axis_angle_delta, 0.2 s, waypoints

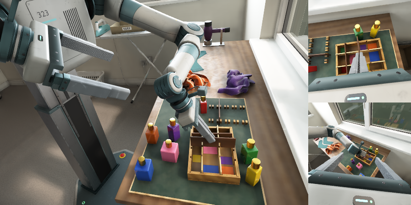R 475 -162 459, 36 71 -60, 74 -61 -28, 128. L 630 54 108, 48 17 -86, 32 -95 0, 3. Camera 775 -442 636, -49 67 -56, 85 50 -15

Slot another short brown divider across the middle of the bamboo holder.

right position: 0.0 0.0 0.0
left position: -0.1 0.0 -1.4; gripper: 0.0
